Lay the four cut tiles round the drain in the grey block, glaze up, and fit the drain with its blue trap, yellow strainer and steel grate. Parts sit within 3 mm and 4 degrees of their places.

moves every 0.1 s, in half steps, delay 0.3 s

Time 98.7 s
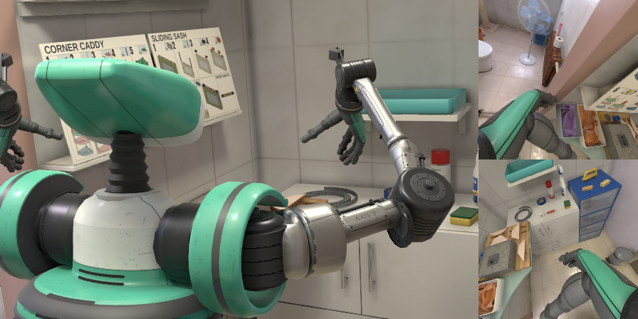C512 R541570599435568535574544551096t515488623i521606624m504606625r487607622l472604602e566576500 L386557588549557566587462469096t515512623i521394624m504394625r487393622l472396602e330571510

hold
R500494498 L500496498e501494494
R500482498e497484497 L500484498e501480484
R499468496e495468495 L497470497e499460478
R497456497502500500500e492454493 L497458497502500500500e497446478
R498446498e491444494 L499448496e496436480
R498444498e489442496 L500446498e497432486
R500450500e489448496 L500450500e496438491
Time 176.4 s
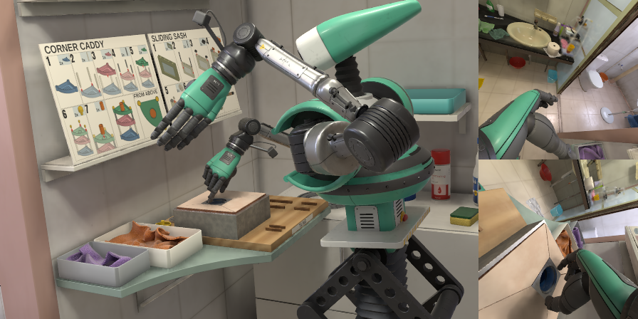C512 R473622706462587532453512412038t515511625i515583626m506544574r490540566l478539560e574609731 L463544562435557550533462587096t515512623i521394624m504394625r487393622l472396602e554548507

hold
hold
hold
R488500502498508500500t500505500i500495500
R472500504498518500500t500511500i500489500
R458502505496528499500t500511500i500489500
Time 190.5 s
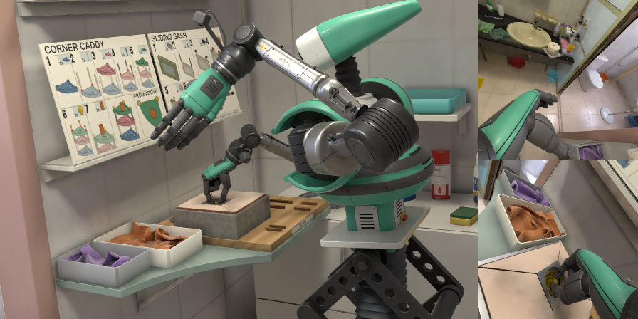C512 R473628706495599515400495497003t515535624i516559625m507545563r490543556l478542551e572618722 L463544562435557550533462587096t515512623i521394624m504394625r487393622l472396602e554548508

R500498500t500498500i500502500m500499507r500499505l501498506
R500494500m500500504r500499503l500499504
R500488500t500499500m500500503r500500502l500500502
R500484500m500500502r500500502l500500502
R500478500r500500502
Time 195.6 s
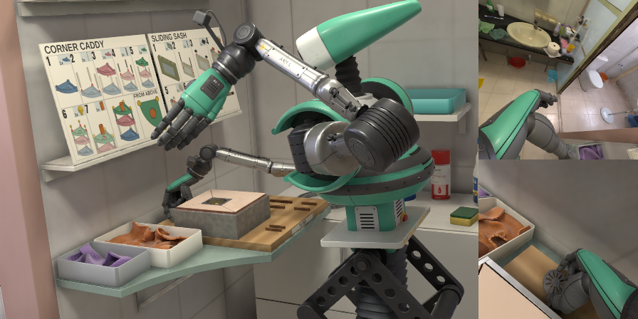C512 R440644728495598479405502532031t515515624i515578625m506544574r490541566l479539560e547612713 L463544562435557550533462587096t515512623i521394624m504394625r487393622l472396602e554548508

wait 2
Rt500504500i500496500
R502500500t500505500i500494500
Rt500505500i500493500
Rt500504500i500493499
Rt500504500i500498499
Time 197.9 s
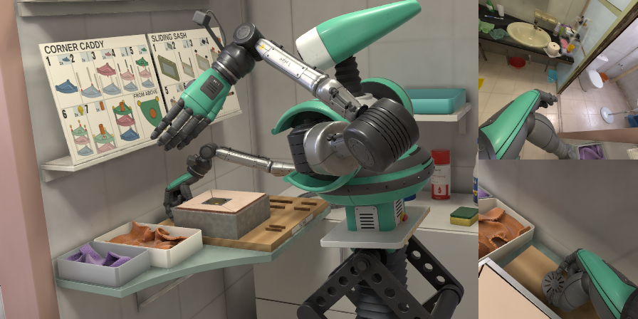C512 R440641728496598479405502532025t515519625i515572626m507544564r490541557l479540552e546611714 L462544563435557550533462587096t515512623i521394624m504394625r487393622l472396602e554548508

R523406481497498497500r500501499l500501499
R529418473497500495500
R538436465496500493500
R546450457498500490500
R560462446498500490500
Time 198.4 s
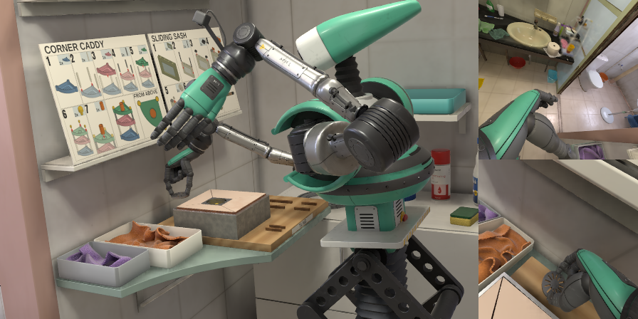C512 R445620724497598478405504531025t515519625i515572626m507545563r490542556l478542551e545607717 L463544562435557550533462587096t515512623i521394624m504394625r487393622l472396602e554548508

R571466440496500491500
R572468444497498495500
R567468457500498500500
R557476471501498506500
R548486484502500510500
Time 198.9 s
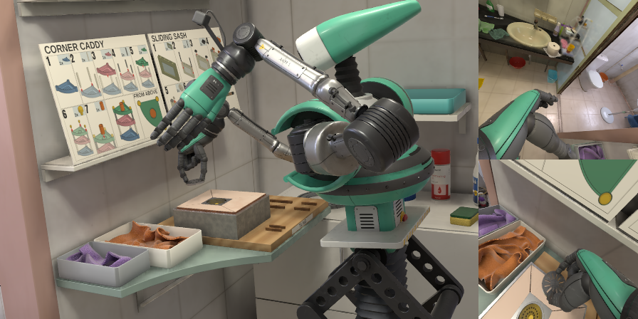C512 R460609711503597476406511531025t515519625i515572626m507545563r490543556l478542551e549610718 L463544562435557550533462587096t515512623i521394624m504394625r487393622l472396602e554548508

R535506491502500508500
R525526493501500506500
R517550494501498504500
R512562498
R506560499500500502500
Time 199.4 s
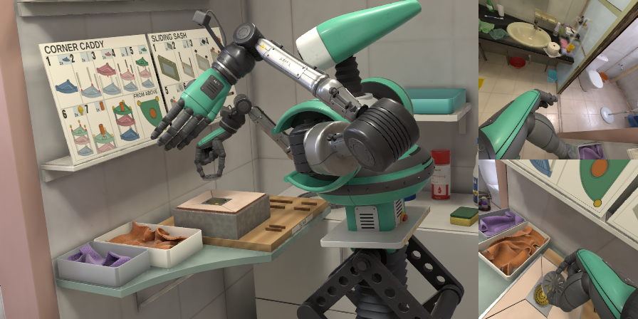C512 R471608707497598478405504531025t515519625i515572626m507545563r490543556l478542551e559616718 L463544562435557550533462587096t515512623i521394624m504394625r487393622l472396602e554548508

R502544500
R500524498
R500508500
hold
hold
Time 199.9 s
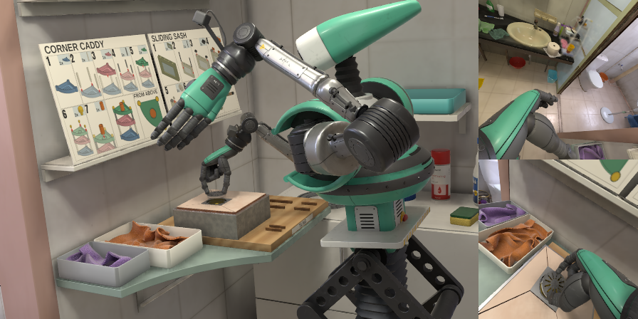C512 R472620706495598479405502531025t515519625i515572626m507545563r490543556l478542551e567622716 L463544562435557550533462587096t515512623i521394624m504394625r487393622l472396602e554548508

hold
R498508500
R498518498498500500500
R498516498
hold
hold
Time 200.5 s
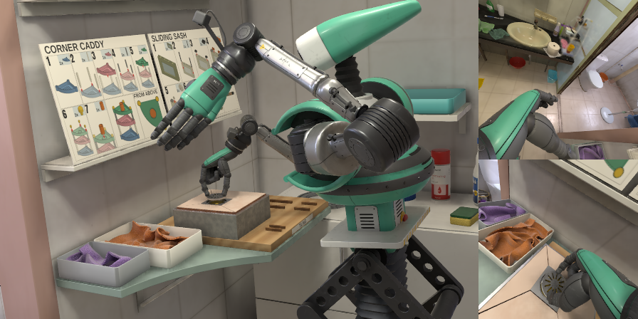C512 R472623706495597478405502531025t515519625i515572626m507545563r490543556l478542551e568622715 L463544562435557550533462587096t515512623i521394624m504394625r487393622l472396602e554548508

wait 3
R500502500
R500504502498500500500
R500506502
R500506500
R500506500
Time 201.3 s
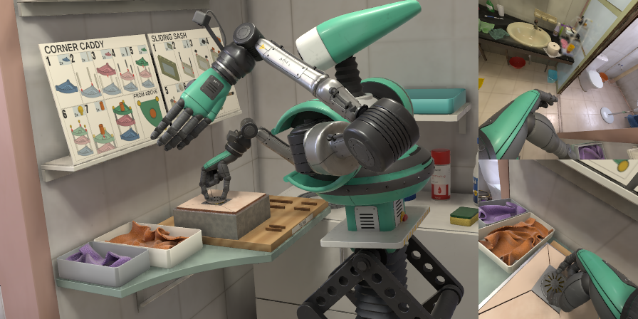C512 R472624706495597477405502531025t515519625i515572626m507545563r490543556l478542551e568623715 L463544562435557550533462587096t515512623i521394624m504394625r487393622l472396602e554548508

R500504500
R502502500
hold
R500500500
hold
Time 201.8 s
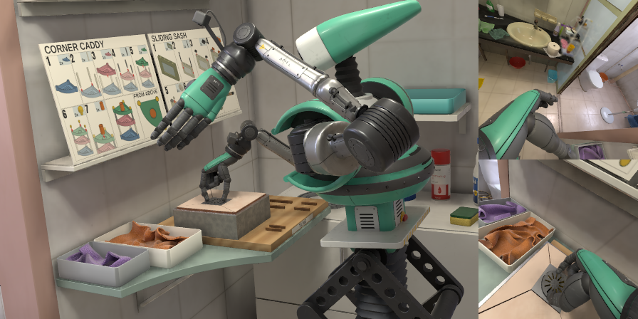C512 R472625706495597477405502531025t515519625i515572626m507545563r490543556l478542551e569623715 L463544562435557550533462587096t515512623i521394624m504394625r487393622l472396602e554548508

R500500500i503477493r500501500
Rt501517497i502484496m500500502r500499502l500499501
Rt500505499i500497499m500499507r500498506l501498505
Rt500497500i500506500m500500508l501497506
Rt500495500i500507500r500499508l501498507
Rt500494500i500508500m500500505
Rt500495500i500509500r500499503l500500502
Ri499509500r500500501l500500501
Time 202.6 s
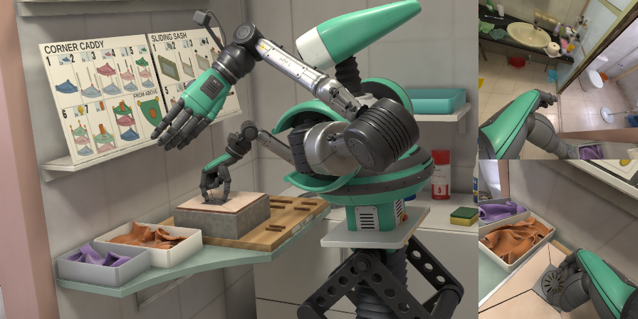C512 R472625706495597477405502531026t515518624i515573625m507544570r490541561l479539556e569623715 L463544562435557550533462587096t515512623i521394624m504394625r487393622l472396602e554548508

Rt499497500i499509500
Rt500499500i499509500
Rt500501500i499510500
R496500501
R496496501i499510500
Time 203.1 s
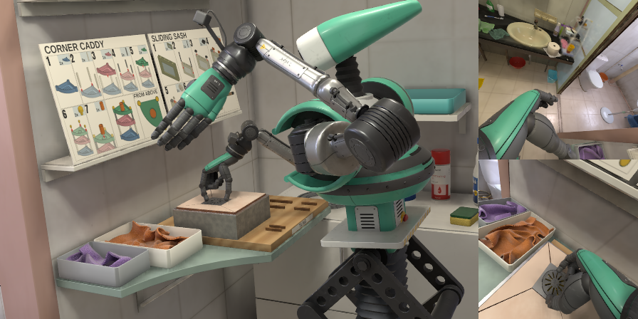C512 R472625706495597477405502531032t515513624i515576625m507544574r490540566l478539559e569623715 L463544562435557550533462587096t515512623i521394624m504394625r487393622l472396602e554548508

R497492503i499511500
R498486500i501500500
R500476500i501494500
R502470500
R502480500i500496500
R500492500
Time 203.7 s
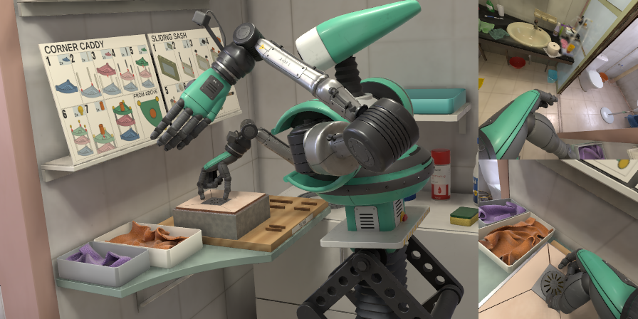C512 R472623706495597477405502531036t515514624i515585625m507544574r490540566l478539559e568622715 L462544563435557550533462587096t515512623i521394624m504394625r487393622l472396602e554548508

hold
hold
R515494503507500496500t500496500i500503500
R532486505515500495500t500491500i500509500
R549476508525498493500t500486500i500514500
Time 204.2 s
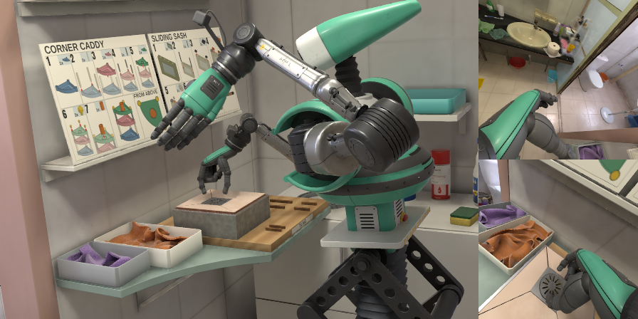C512 R472620706495597477405502531033t515514624i515580625m507544574r490540566l479539559e566621716 L463544562435557550533462587096t515512623i521394624m504394625r487393622l472396602e554548508

R559472510531498491500t500484500i500515500
R568468512534500489500t500488500i500511500
R570468512534500489500
R568468512534500489500e523466540
R566470513532498489500e529452551
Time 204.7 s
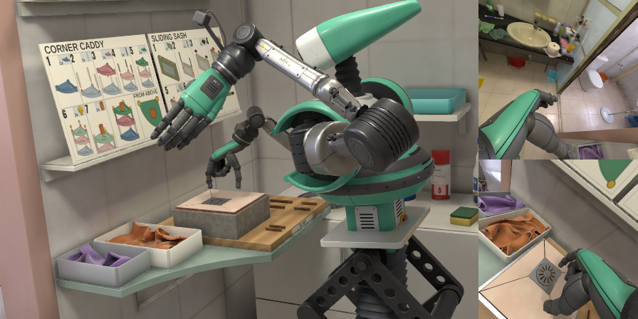C512 R483615709500600496405501530057t515498625i515596625m507544574r490540566l479539559e571618722 L463544562435557550533462587096t515512623i521394624m504394625r487393622l472396602e554548508

R558474512529498490500e529444551
R549478510525500491500e526448544
R538482506519500494500e517458531
R528488504513500495500e513470522
R515494503e506484511
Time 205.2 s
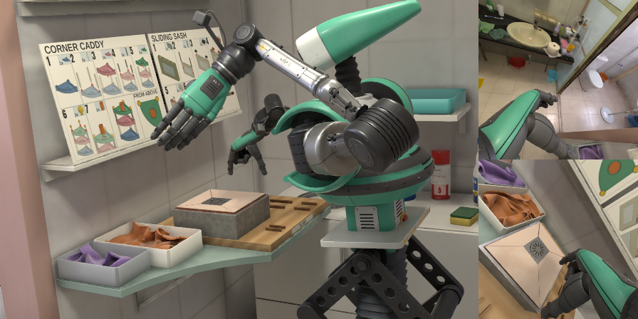C512 R499608713508597524405501530063t515494625i515599625m507544574r490540566l479539559e578607733 L463544562435557550533462587096t515512623i521394624m504394625r487393622l472396602e554548507

Re501492504
hold
hold
hold
hold
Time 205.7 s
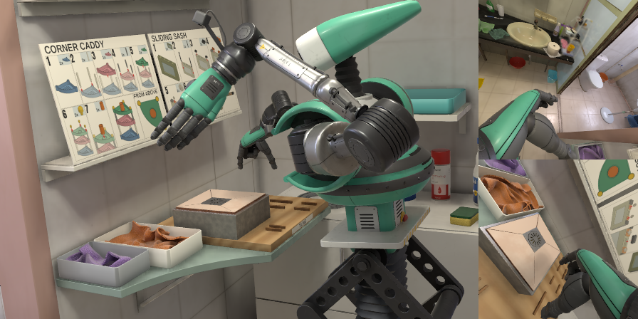C512 R504605714511594532405501530063t515494625i515599625m507544574r490540566l479539559e580603736 L463544562435557550533462587096t515512623i521394624m504394625r487393622l472396602e554548508

hold
hold
hold
hold
hold
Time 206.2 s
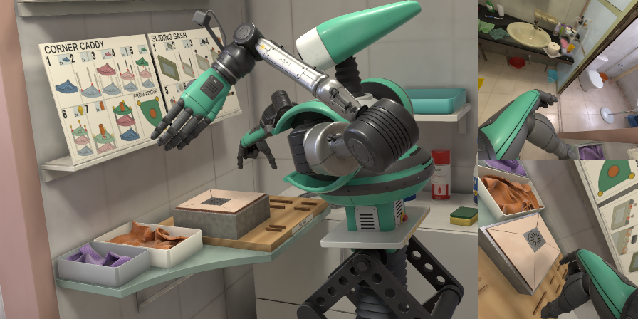C512 R504605714511594532405501530063t515494625i515599625m507544574r490540566l479539559e580603736 L463544562435557550533462587096t515512623i521394624m504394625r487393622l472396602e554548508

hold
hold
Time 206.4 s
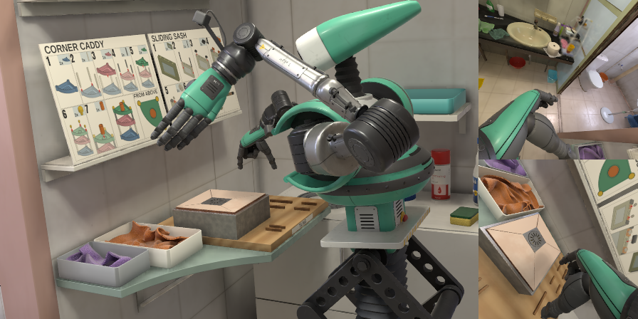C512 R504605714511594532405501530063t515494625i515599625m507544574r490540566l479539559e580603736 L463544562435557550533462587096t515512623i521394624m504394625r487393622l472396602e554548508

hold
hold
hold
hold
hold
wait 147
done
